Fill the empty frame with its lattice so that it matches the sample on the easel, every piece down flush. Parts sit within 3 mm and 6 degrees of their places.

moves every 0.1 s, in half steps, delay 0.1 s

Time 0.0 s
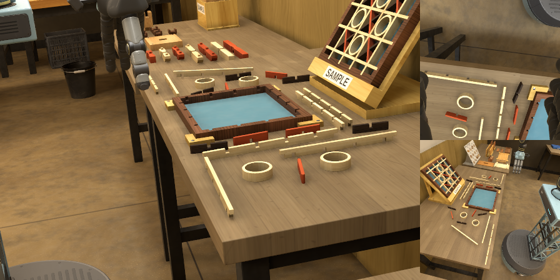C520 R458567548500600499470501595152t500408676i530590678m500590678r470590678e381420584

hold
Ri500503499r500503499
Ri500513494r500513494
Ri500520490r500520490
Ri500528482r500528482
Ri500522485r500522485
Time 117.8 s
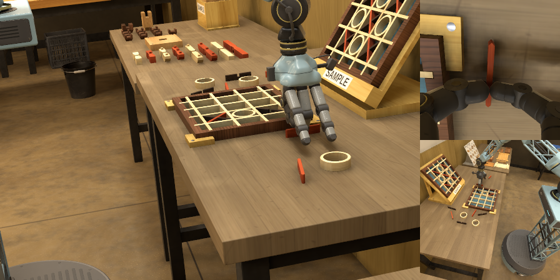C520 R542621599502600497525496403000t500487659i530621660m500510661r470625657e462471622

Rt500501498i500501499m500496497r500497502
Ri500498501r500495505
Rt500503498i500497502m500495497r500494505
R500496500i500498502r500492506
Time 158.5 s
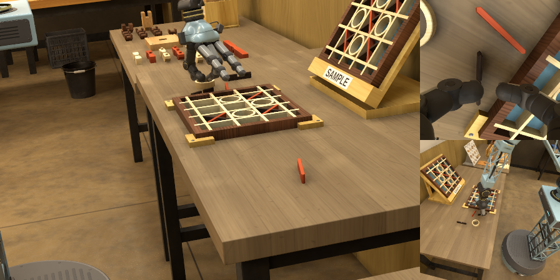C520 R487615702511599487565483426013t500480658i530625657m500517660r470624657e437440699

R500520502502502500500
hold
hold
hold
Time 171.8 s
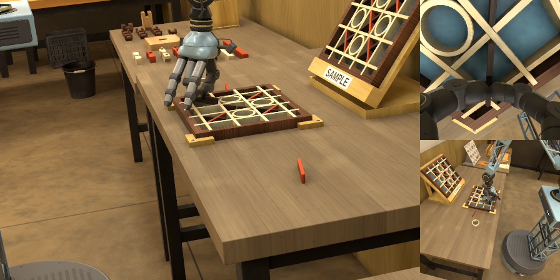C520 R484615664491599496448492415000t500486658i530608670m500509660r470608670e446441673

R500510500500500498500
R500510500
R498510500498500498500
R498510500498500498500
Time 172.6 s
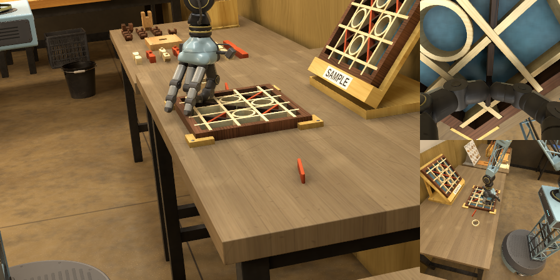C520 R484619664493600495448492415000t500486658i530608669m500509660r470608670e448443674

hold
Rt500501499m500498499
R498498500t500500501m500499500
Rt500499500m500501500
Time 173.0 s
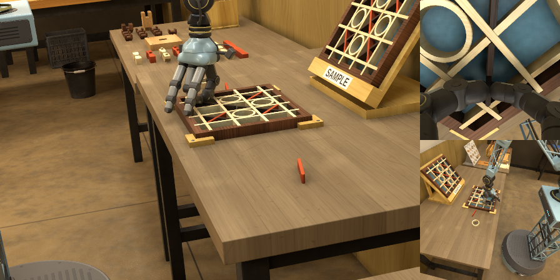C520 R484620664493600495448492415000t500486658i530609669m500509660r470608670e448443675

R500498500
R500498500t500498500m500502500
R502494500t500498500m500502500
R502486502500490500500t500495500i500501499m500506500r500501499
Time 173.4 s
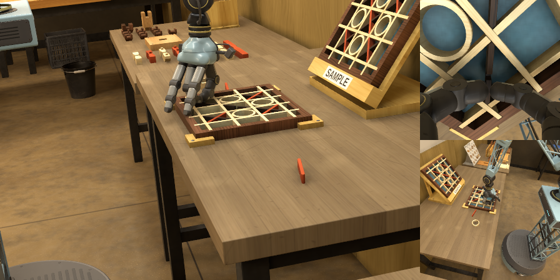C520 R484619664493600495448492415001t500486658i530608669m500510660r470608670e448443674

R505476507500474500500i500508494m500506500r500509494
R510472522500454498500i500512491r500512491e481478503
R517472538498440498500i500513491r500513491e482480509
R521480549498430498500i500509493r500509493e485488515
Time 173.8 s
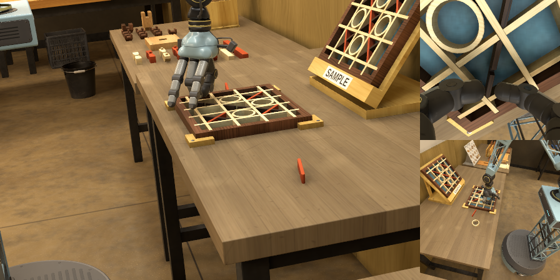C520 R485615666495600494464492407011t500481658i530614665m500516660r470615665e445440674

R522486555500428500500i500505496r500506495
R520492555500428500500i500503498
R522494555500428498500
R522496555500428498500i500501499
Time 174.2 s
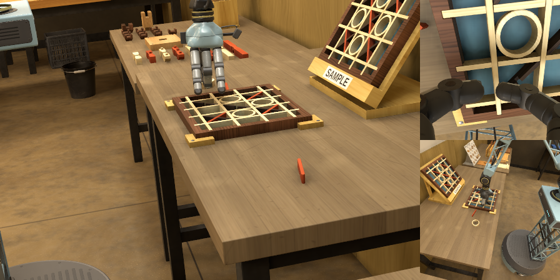C520 R490612676499600491514491401013t500481658i530624658m500517660r470624658e443438678

R522498555500428498500
R522500555502428498500i500502498
R522502555502428498500
R524502555502428498500e515510485
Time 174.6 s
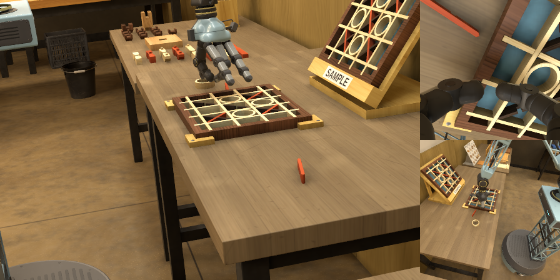C520 R495611688505600492562491422013t500481658i530622659m500517660r470624657e443439679

R522504555502430498500e518514481
R523508553502430498500e520518479
R521512551502430500500e524524480
R518518546502436500500e526526479
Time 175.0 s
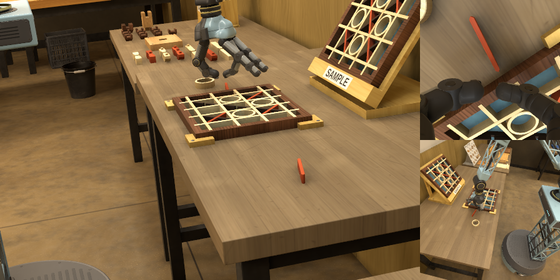C520 R500612700509600496593490464013t500481658i530622659m500517660r470624657e447442676

R514524535502444498500e526530481
R508526520502462498500
R502526509502480500500
R500516502500492500500
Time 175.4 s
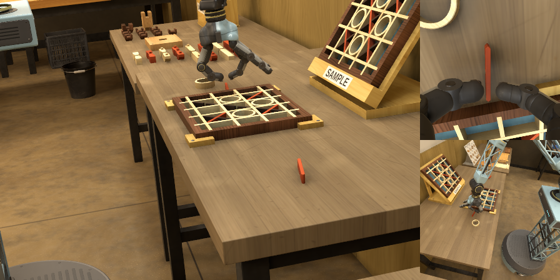C520 R503617707510600500600490503013t500481658i530622659m500517660r470624657e452448673

hold
hold
R500500500
hold
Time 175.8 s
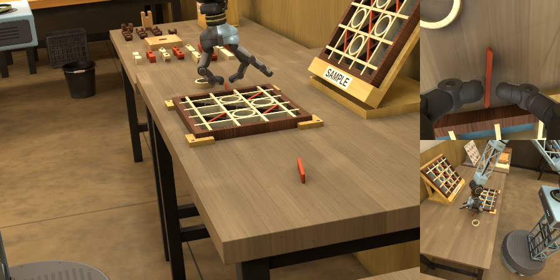C520 R503619708510600500599490507013t500481658i530622659m500517660r470624657e453449673

hold
hold
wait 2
R500510500t500504500i500502498m500496500
R498520500t500505500m500494500
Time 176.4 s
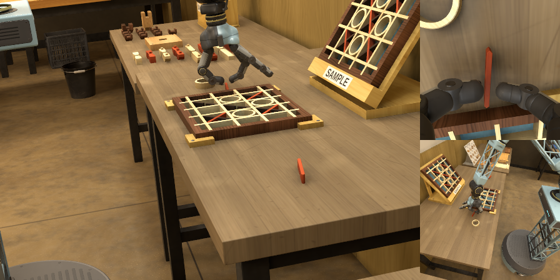C520 R503619708510600500599490506013t500481658i530622659m500517660r470624657e453449673

R498518500t500505500
R500506500t500505499m500494499
Rt500504500m500494500
Rt500504500
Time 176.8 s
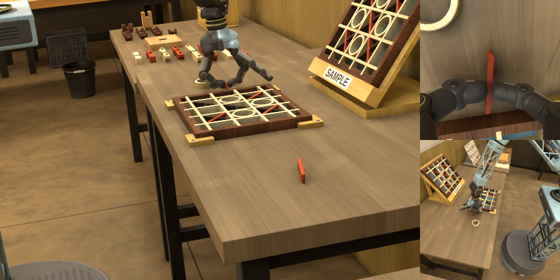C520 R503622708509600500599491506002t500486658i530622660m500511660r470624657e454451674

Rt500500499m500499499
Rt500501498i500501499m500496497r500496503
Ri500498502r500493506
Rt500503498i500496503m500495498r500493506
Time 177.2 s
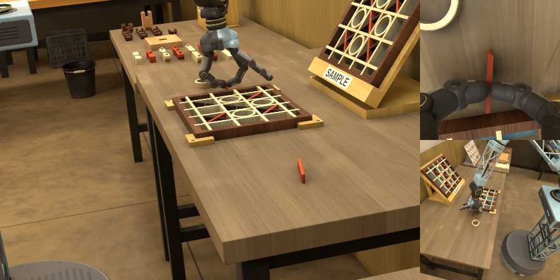C520 R503622708509600500599490506000t500486658i530621660m500509661r470623658e454451674

R500494500i500496503m500496498r500492506
R500474500r500493505
R497450493500502500500i500495503r500494504
R487442461502516500500i500495504r500494504
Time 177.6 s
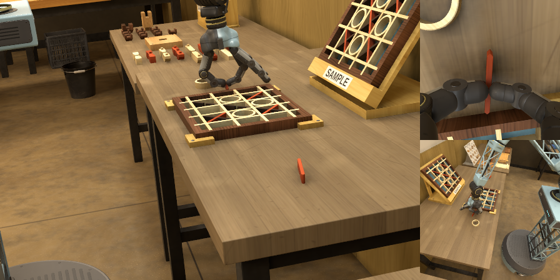C520 R503620708509600500599491506000t500486658i530617664m500509660r470614665e453450674

R473448426504532501500i500494504
R466468398506542501500i500495503
R462484387506544499500i500498501
R459498382504544499500i500498501
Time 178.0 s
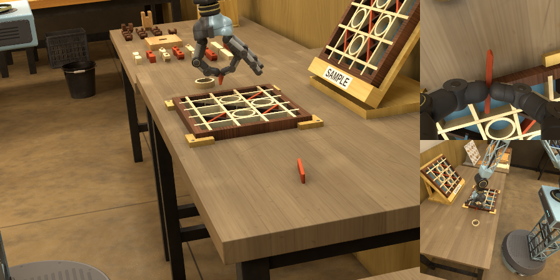C520 R498610695510600501599490487000t500486658i530610668m500509660r470609669e446439666

R461502385504542499500
R465508396502538500500
R472512413502532500500
R480520443502524500500
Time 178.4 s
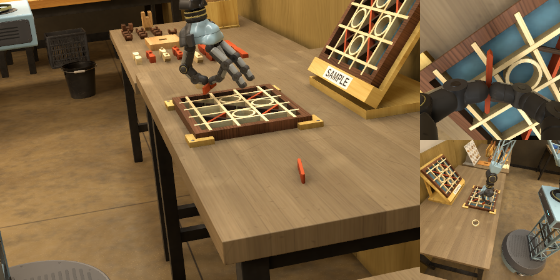C520 R490610671511599501590490458000t500486658i530608669m500509660r470609669e442434657

R488524469500514500500
R496516487
hold
R500500500500500500500
